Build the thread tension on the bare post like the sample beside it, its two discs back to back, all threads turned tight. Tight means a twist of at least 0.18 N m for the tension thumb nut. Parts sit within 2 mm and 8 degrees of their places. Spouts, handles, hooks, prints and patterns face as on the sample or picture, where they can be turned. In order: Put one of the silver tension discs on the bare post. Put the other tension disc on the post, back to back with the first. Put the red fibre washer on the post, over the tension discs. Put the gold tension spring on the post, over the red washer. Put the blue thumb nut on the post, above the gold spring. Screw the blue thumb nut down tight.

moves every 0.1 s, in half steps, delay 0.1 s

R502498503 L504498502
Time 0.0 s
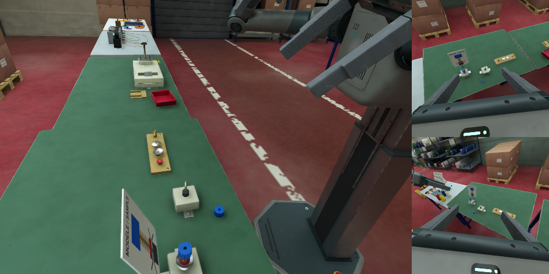C533 R537508442455553428432533566128e540526550 L538524342434575507496488599128e637497277

hold
Le509482504
Le517466508
Le523454512
L502496503e527446514
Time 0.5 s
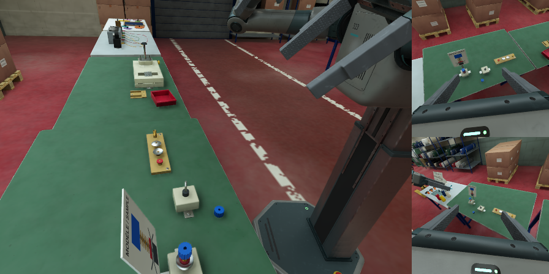C533 R536508442455553428432533566128e540526550 L538524342434575507496488599128e638496277

Le528444516
Le530438519
L503498501500500500460e532434522
L501506490500500500460e527462514
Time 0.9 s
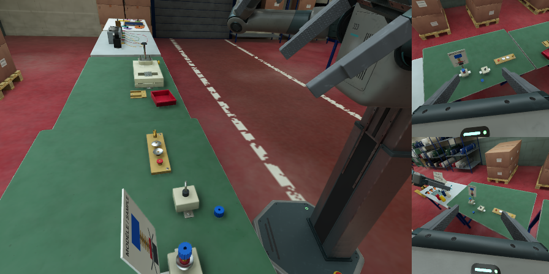C533 R536508443455553428432533566128e540526550 L538524343434575507496488599128e642488279

L498520473500502500460e518510499
L492540451497504499460e506568480
L485562432496506498466e502598473
L471584429496506498500
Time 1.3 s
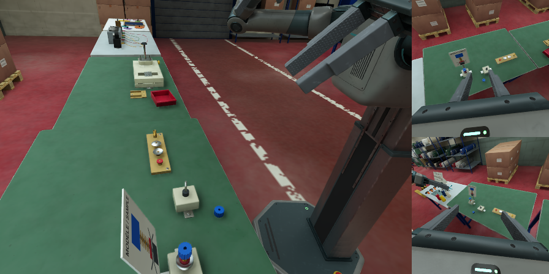C533 R537508443455553428432533566128e540526550 L537528338434575507497488599045e646487280

L454602436495506496500
R504498502 L448602461495506496500
L450588491495504496500
L454570514496504498500e400664486
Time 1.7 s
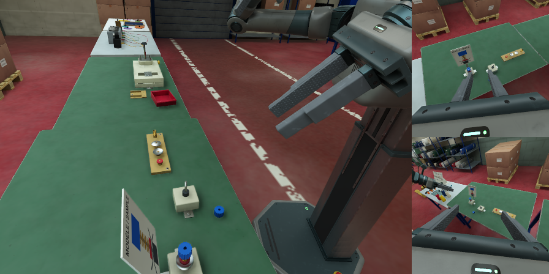C533 R537508442455553428432533566128e540526550 L530543329436576508501490599045e644500276

L457556526e390680499
L455552541497504499500e380670514
L445552564496504498500e357660531
L436556588495506496500
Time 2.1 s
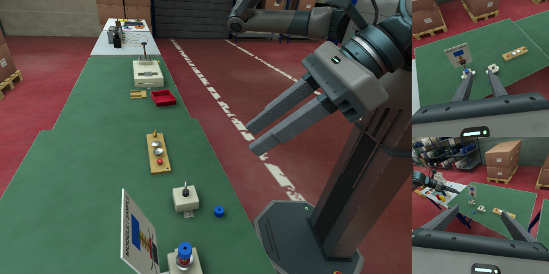C533 R536508442455553428432533566128e540526550 L523552332437577509503491600045e630524275

L426556606495506496500
L422556615495508496500
L423556617496508498500
L426558617496508498500
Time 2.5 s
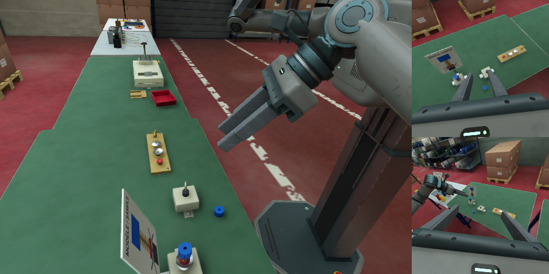C533 R536508443455553428432533566128e540526550 L511562347440579509506493600045e605545283

L426558617495508499500
L426558617495506499500
L423558617495506496500
L423558617496508498500
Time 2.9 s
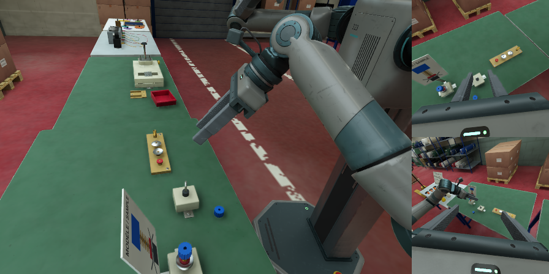C533 R537508442455553428432533566128e540526550 L500571365441580510510495599045e585557297

L423560617495508496500
L423560617496508498500
L425560616496508498500
L424560614496508498500
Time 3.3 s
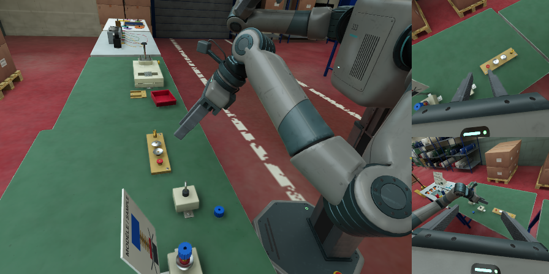C533 R536508443455553428432533566128e540526550 L487581383444582510514497599045e570564313

L424558614496508498500
L424560614496508498500
L424560614496508498500
L426560610
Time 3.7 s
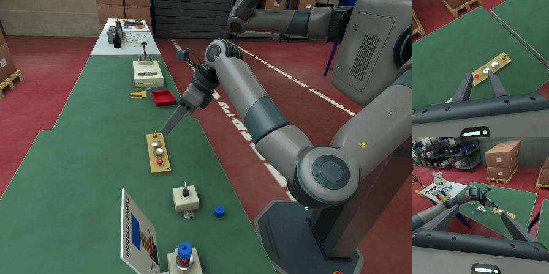C533 R536508443455553428432533566128e540526550 L475590401446583511518499598045e559568330

L429564604497506499500
L441568587
L457574564
L473574537
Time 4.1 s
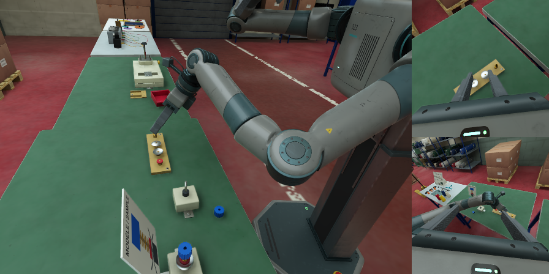C533 R536508443455553428432533566128e540526550 L464601417447584511521501598045e552570346

L488568519
L496554505
hold
L502516499
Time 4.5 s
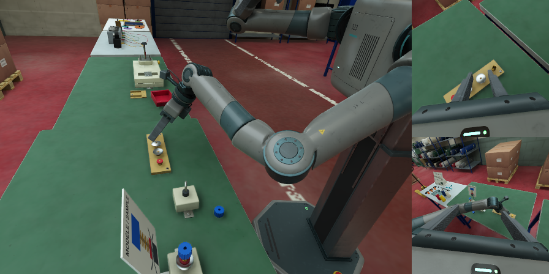C533 R537508443455553428432533566128e540526550 L462612420447584511521500598045e553575351

hold
hold
hold
hold
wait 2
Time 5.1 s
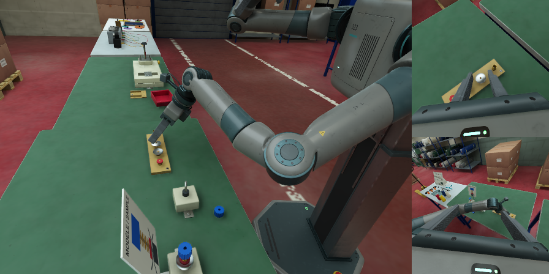C533 R537508443455553428432533566128e540526550 L462613420447584511521500598045e553575351

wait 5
L503496498
hold
hold
hold
L502510499
L501524497
L501532497
L501530497
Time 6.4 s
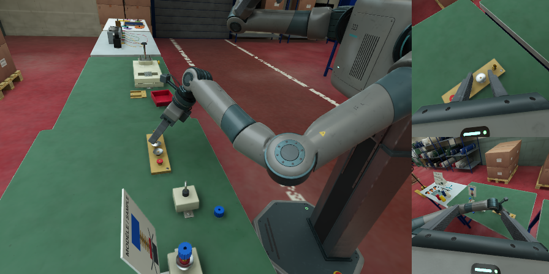C533 R537508443455553428432533566128e540526550 L462614420447584511521500598045e553576351

L502520499
hold
hold
hold
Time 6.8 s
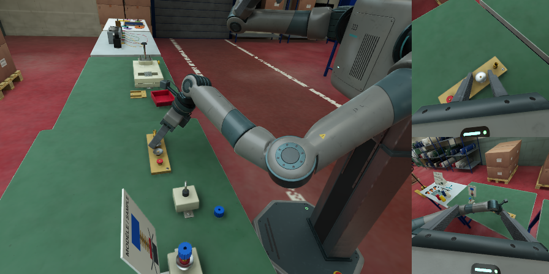C533 R537508443455553428432533566128e540526550 L461618420447584511521500598045e554577351

hold
L503498498500500500484
hold
hold
hold
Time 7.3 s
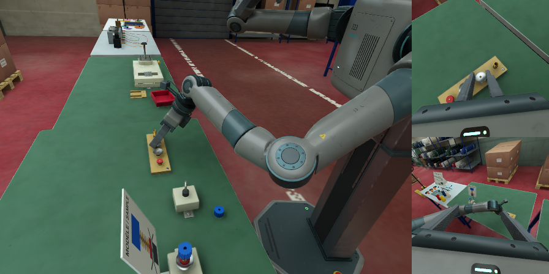C533 R537508443455553428432533566128e540526550 L462618420447584511521500598033e554578351

L502492499
L503482501500500500494
L502460499500498500500
L502432499500494500500
L508408486500490500500
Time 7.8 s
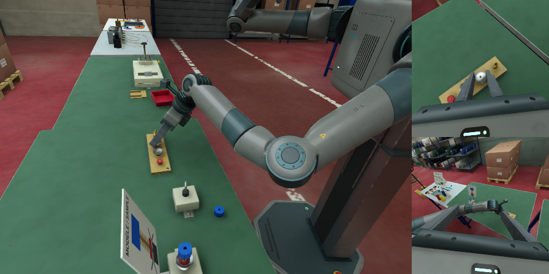C533 R536508443455553428432533566128e540526550 L462616420447584511521500598033e554577351

L519390465500484500500
L535398434500482500500
L551424403500478500500
L565456379500478500500
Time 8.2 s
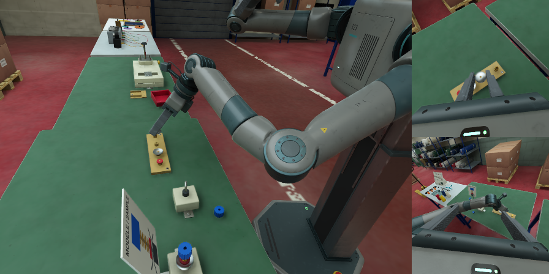C533 R536508443455553428432533566128e540526550 L463601416446584507514500599033e551571348

L571480366500478500500
L574492359499478498500
L574498359499476498500
L574498359499476498500
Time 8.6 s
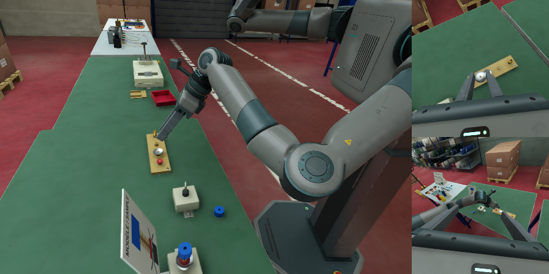C533 R537508443455553428432533566128e540526550 L473596397445584501503500600033e559571334

L575500361499476498500
L573500367500478500500
L569498374500480500500
L560506391500486500500
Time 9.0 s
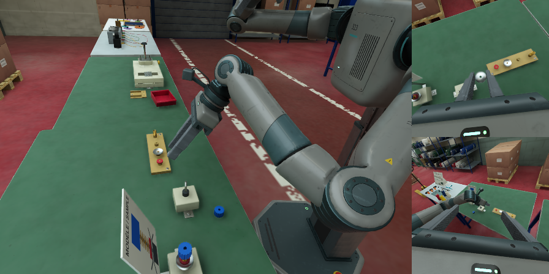C533 R537508443455553428432533566128e540526550 L484596375446584495490500600033e570571318

L548516413
L534528440499496498500
L520534467
L511530487
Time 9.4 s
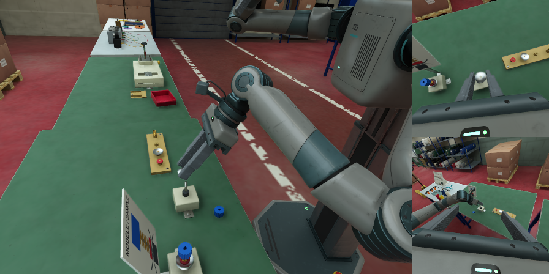C533 R537508442455553428432533566128e540526550 L492598360446584492484500599033e582570307

L505518497
hold
L503502501
hold
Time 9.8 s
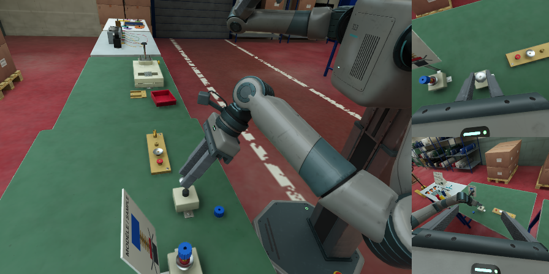C533 R536508443455553428432533566128e540526550 L493602358447584491484500599033e585571305

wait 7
L502498503
hold
hold
hold
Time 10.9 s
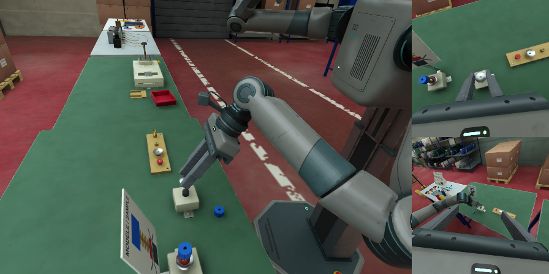C533 R537508443455553428432533566128e540526550 L493602358447584491484500599033e585571305

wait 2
L501498502
L501502502
L501506502
L503510501
L503512501
L503514501
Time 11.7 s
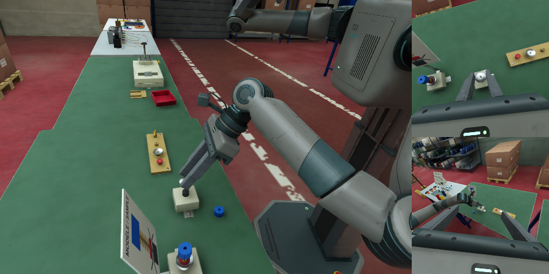C533 R537508443455553428432533566128e540526550 L493603358447584491484500599033e585572306

L501514502
L502514503
L502512503
L504514502
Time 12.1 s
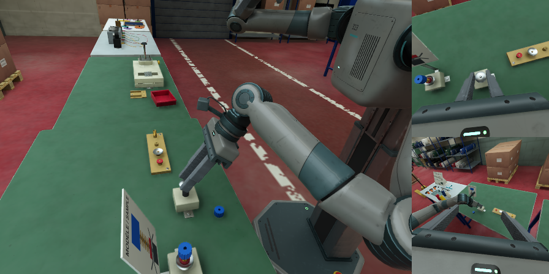C533 R537508442455553428432533566128e540526550 L493606358447584491484500599033e586573306

L504514502
L502514503
L502514503
L502512503
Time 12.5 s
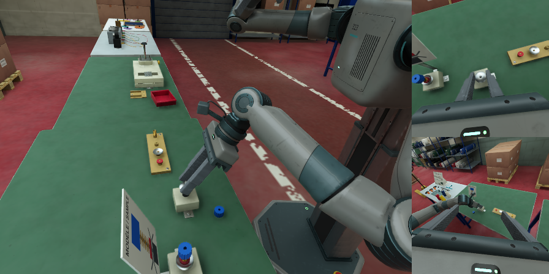C533 R537508442455553428432533566128e540526550 L493608358447584491484500599033e586574306

L504512502
L504512502
L504514502
hold
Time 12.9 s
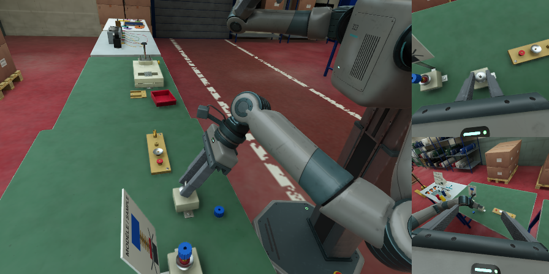C533 R537508442455553428432533566128e540526550 L493610358447584491484500599033e587575306

L502506503
hold
hold
hold
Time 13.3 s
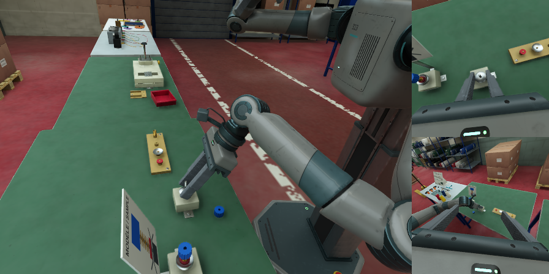C533 R537508442455553428432533566128e540526550 L493612358447584491484500599033e588575306

L504498502500500500513
hold
hold
hold
